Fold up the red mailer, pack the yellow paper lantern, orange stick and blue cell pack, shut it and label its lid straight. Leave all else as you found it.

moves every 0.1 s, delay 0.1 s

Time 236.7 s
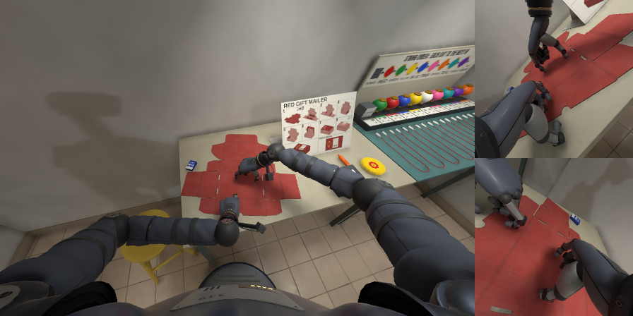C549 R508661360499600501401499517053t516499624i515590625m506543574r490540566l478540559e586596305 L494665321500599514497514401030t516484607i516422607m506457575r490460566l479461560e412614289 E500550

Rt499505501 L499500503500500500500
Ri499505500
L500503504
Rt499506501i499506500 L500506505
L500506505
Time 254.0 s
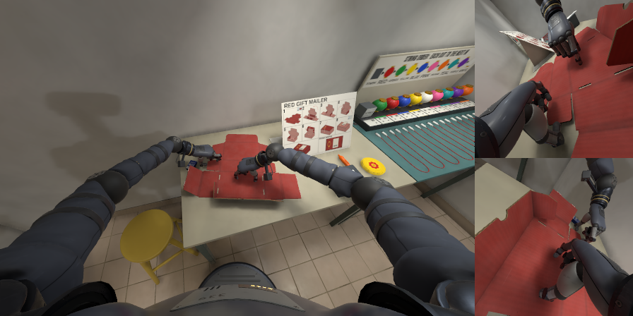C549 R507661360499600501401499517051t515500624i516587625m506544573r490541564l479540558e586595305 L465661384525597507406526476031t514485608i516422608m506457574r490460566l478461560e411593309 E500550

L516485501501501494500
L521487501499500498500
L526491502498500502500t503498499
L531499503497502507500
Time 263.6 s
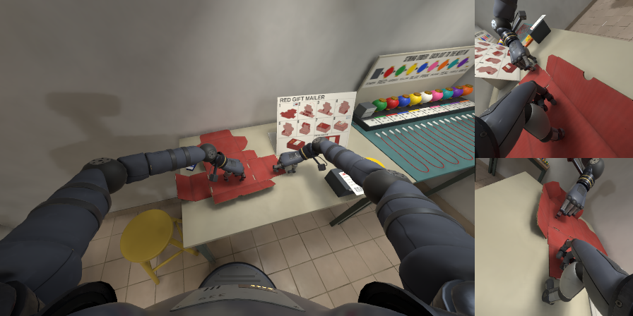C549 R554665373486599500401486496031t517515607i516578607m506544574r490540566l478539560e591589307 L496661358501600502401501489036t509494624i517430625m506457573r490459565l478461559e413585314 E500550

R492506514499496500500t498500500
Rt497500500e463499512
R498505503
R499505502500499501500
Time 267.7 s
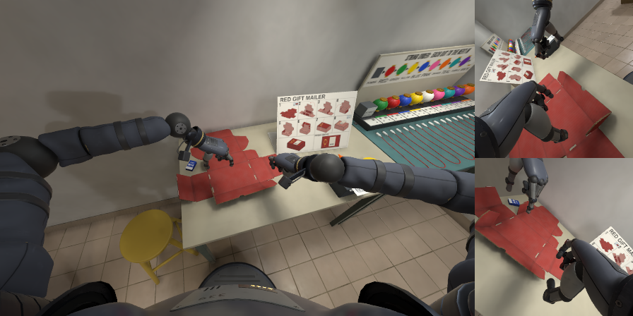C550 R534623337496600507460492591030t516516607i516578607m506544574r490540566l478539560e622567284 L480622349500600500401500486052t515499624i515407625m506457574r490460566l478461560e390561307 E500550

R492494488499516500500e486505517
R492495489499515500500
R495497492500510499500
hold
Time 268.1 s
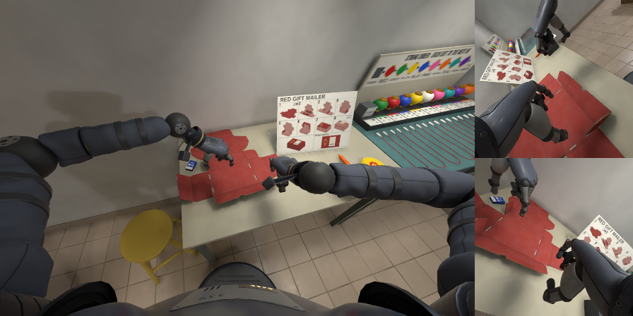C550 R531621332498600508482492598030t516516607i516578607m506544574r490540566l478539560e617570291 L480622349500600500401500486052t515499624i515407625m506457574r490460566l478461560e390561307 E500550

hold
R501500500
hold
hold
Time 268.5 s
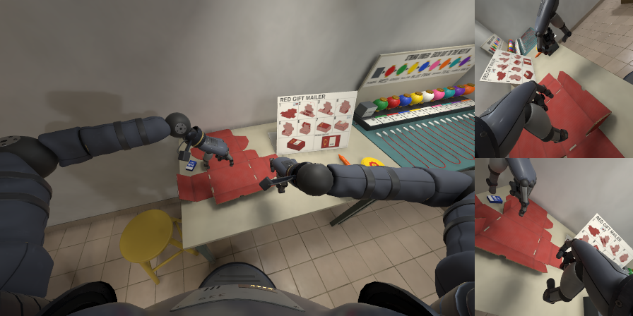C550 R531620332499600508483492598030t516516607i516578607m506544574r490540566l478539560e616570292 L480622349500600500401500486052t515499624i515407625m506457574r490460566l478461560e390561307 E500550

L499499499
L499498498
R500500500 L500498498
hold
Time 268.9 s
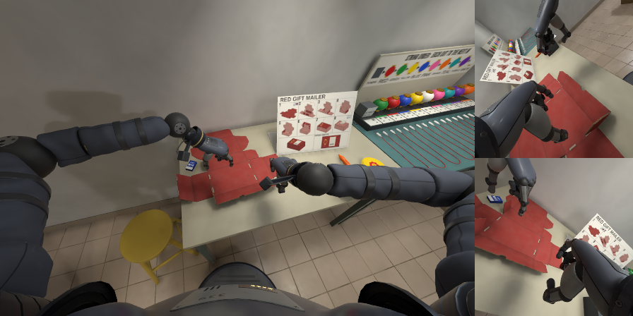C550 R531620332499600508483492598030t516516607i516578607m506544574r490540566l478539560e616570292 L480622349500600500401500486052t515499624i515407625m506457574r490460566l478461560e389561306 E500550

L500500499
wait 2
B500500497
B500500490
B500500481
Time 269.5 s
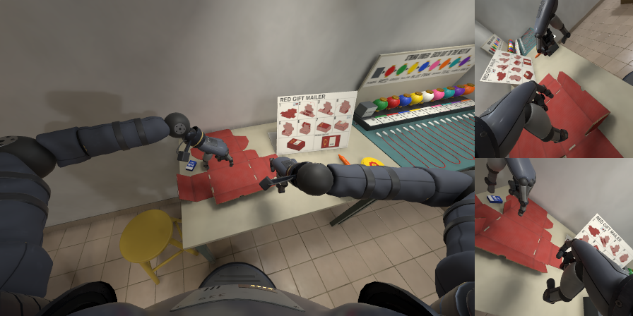C550 R531620332499600508483492598030t516516607i516578607m506544574r490540566l478539560e616570292 L480621348500600500401500486052t515499624i515407625m506457574r490460566l478461560e389561306 E500550

B500500472
L502500500 B500500463
B500500455
R501500499 B500500448
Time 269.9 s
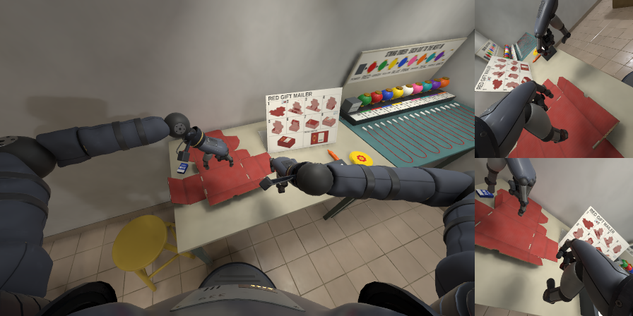C550 R531620332499600508483492598030t516516607i516578607m506544574r490540566l478539560e616570292 L480622348500600500401500486052t515499624i515407625m506457574r490460566l478461560e390561306 E500550

B500500441
R501500500 B500500435
L501499500 B500500430
B500500426
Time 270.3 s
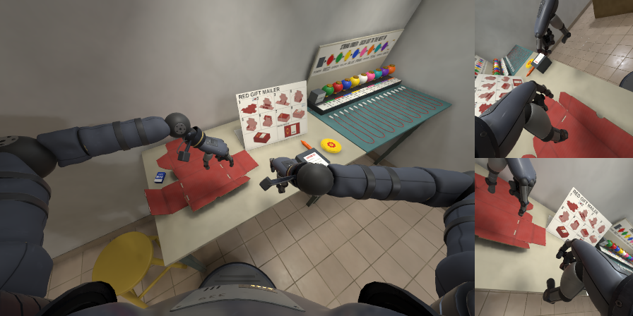C550 R531620332499600508483492598030t516516607i516578607m506544574r490540566l478539560e616570292 L480622348500600500401500486052t515499624i515407625m506457574r490460566l478461560e390561306 E500550

B500500423
R501499499 B500500422
B500500421
B500500420
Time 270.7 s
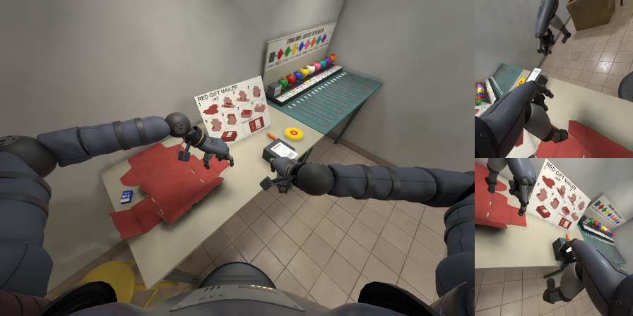C550 R531620332499600508483492598030t516516607i516578607m506544574r490540566l478539560e616570291 L480621349500600500401500486052t515499624i515407625m506457574r490460566l478461560e390561306 E500550

B500500421
B500500424
B500500428
B500500432
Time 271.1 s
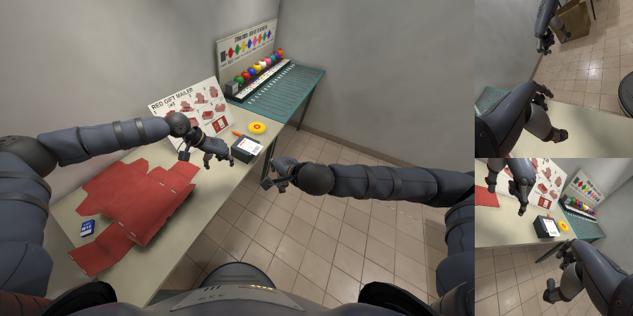C550 R531620332499600508483492598030t516516607i516578607m506544574r490540566l478539560e616570291 L480621349500600500401500486052t515499624i515407625m506457574r490460566l478461560e389561306 E500550

R499500500 B500500437
B500500444
B500500451
B500500459
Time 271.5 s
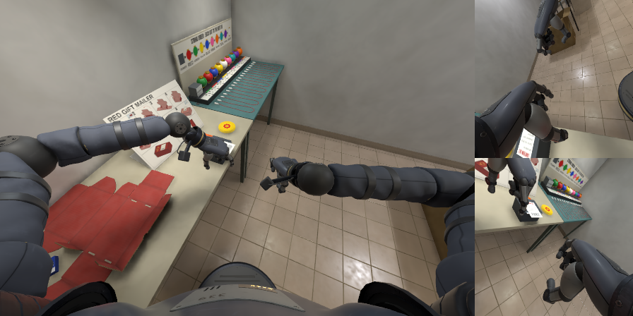C550 R531620332499600508483492598030t516516607i516578607m506544574r490540566l478539560e616570291 L480621349500600500401500486052t515499624i515407625m506457574r490460566l478461560e389561307 E500550

B500500467
R499500500 B500500475
L499500500 B500500484
R498500500 L498500500
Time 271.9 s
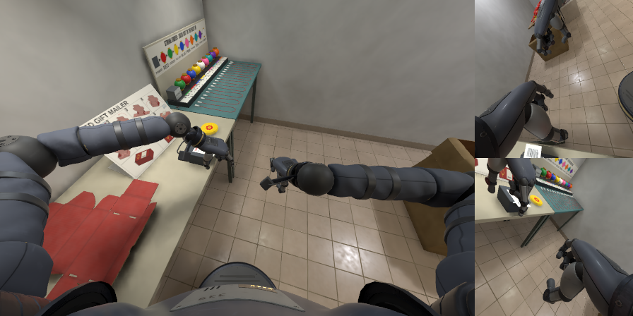C550 R531620332499600508483492598030t516516607i516578607m506544574r490540566l478539560e616570292 L480621349500600500401500486052t515499624i515407625m506457574r490460566l478461560e389561307 E500550

B507500499
B521500501
B536500500
B548500500
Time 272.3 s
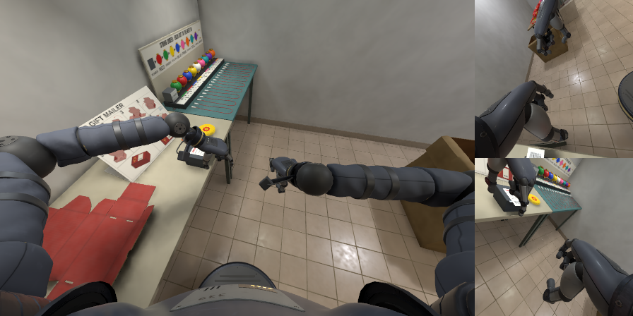C549 R531620333499600509483491598030t516516607i516578607m506544574r490540566l478539560e616571294 L480621349500600501401500486052t515499624i515407625m506457574r490460566l478461560e390561309 E500550

B554500500
B555500500
B551500500
B542500500
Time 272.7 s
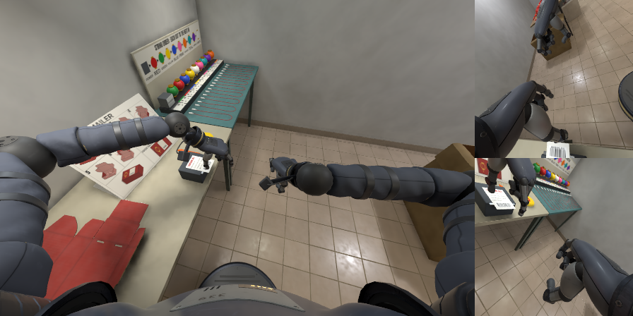C550 R531621332499600507483493598030t516516607i516578607m506544574r490540566l478539560e616570291 L480622348500600500401500486052t515499624i515407625m506457574r490460566l478461560e389561305 E500550

B528500500
L500499497 B513500500
B503500503
B499500509
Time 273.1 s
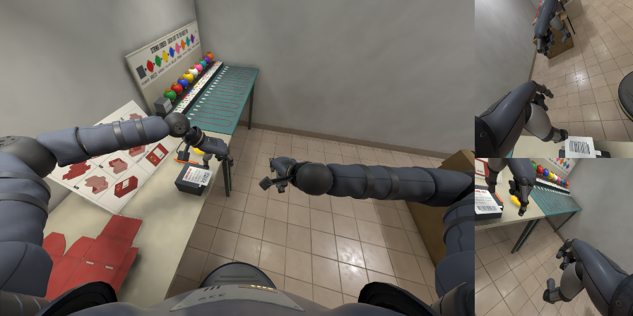C550 R531621331499600507483493598030t516516607i516578607m506544574r490540566l478539560e616570290 L480622348500600500401500486052t515499624i515407625m506457574r490460566l478461560e389561305 E500550

B499500517
B500500525
B500500532
B500500538
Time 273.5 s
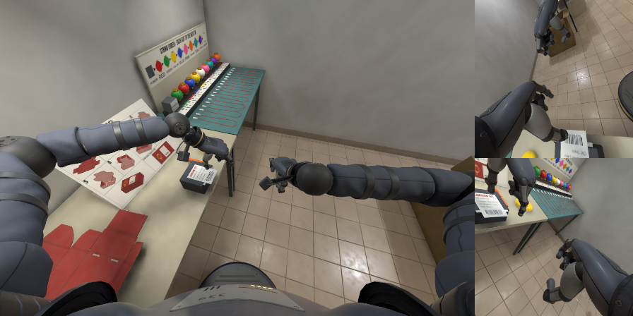C550 R531620332499600508483492598030t516516607i516578607m506544574r490540566l478539560e616571292 L480621349500600501401500486052t515499624i515407625m506457574r490460566l478461560e389561307 E500550

L499499498 B500500544
R499499499 B500500551
L499500500 B500500557
B500500561
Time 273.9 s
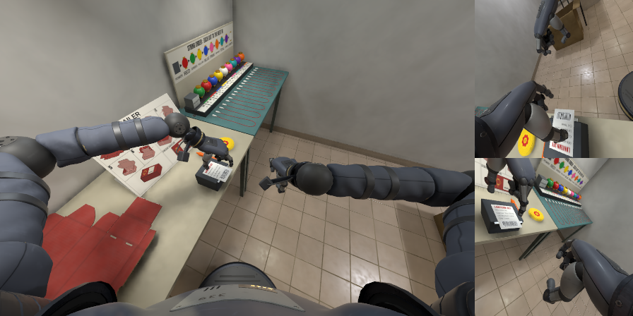C549 R531620332499600508483492598030t516516607i516578607m506544574r490540566l478539560e616571292 L480621348500600501401500486052t515499624i515407625m506457574r490460566l478461560e389561307 E500550

R499500500 B500500566
B500500570
L499499499 B500500574
B500500577
